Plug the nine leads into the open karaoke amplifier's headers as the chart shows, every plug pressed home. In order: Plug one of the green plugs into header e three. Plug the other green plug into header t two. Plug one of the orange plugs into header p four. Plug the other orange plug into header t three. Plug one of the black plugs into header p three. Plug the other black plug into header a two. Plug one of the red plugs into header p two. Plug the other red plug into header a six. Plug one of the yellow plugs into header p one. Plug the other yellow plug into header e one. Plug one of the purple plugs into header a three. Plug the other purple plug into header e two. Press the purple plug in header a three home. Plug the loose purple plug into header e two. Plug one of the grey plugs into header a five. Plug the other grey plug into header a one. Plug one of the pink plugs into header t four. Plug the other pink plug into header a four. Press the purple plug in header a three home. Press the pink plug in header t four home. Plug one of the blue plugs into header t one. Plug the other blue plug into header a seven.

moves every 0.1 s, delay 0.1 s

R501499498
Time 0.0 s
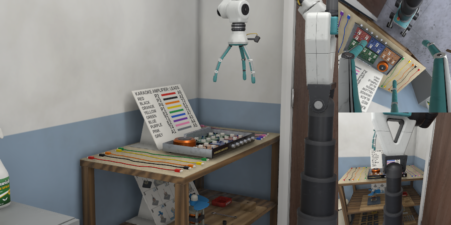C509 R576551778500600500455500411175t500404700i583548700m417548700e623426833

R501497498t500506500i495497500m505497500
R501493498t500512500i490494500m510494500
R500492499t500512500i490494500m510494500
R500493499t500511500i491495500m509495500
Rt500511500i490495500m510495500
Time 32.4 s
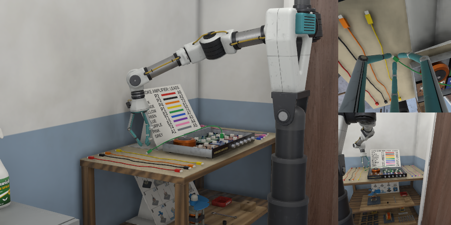C509 R476622790513599502597487520023t500483700i516509700m484509699e550514767

R518512493e500478505
R514512495500498501500e499490501
R509512496e500505500
R504510498
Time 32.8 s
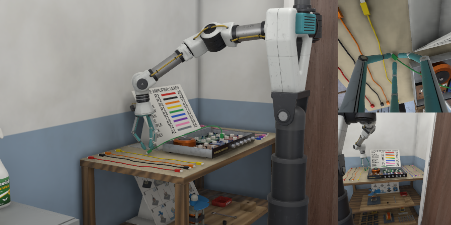C509 R481626789511599503597489523023t500483700i516509700m484509699e551506770

R502507499
R501504499
Rt500499500
hold
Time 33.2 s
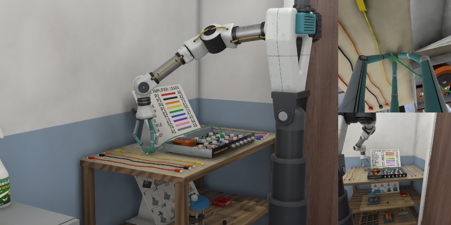C509 R482630788511599503597489524023t500483700i516509700m484509699e551508770

Rt500503500i498499500m501499501
Rt500506500i496497500m503498501
Ri496497500m504498500
Rt500506500i496498500m505497500
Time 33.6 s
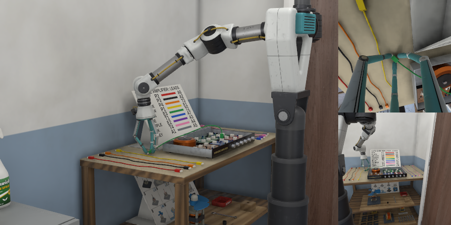C509 R482630788511599503597489524019t500485700i514508700m485508700e551508770

Rt500506500i495498500m505497500
Rt500502499i497499499m502499499
Rt500506497i490494496m510495496
Rt500512495i483489492m517491492
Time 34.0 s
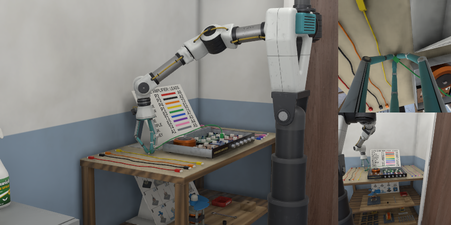C509 R482630788511599503597489524013t500490700i512507700m487507701e551508770

R501498498t500515494i479488490m521489490
R501495498m520490491
R501492498t500512496i479490491m520491492
R502485499t500506498i477490490m522492491e499489501
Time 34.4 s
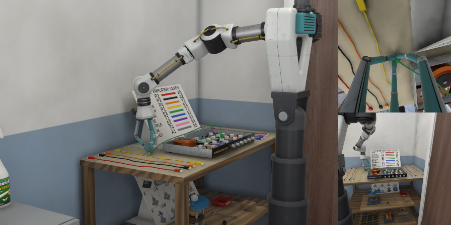C509 R482630788511599503597489524006t500496697i511504699m489505699e551508770

R501478499i477491490e498482500
R501480499m522493491e498484499
Re498493498
Ri477492490m523494491
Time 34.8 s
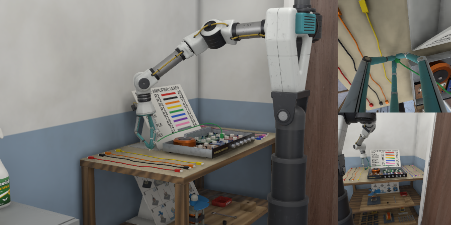C509 R482624788510599503597489524005t500496697i511504699m489505699e551502771

hold
Ri477494491
hold
Rt500504499i477495491m523494491
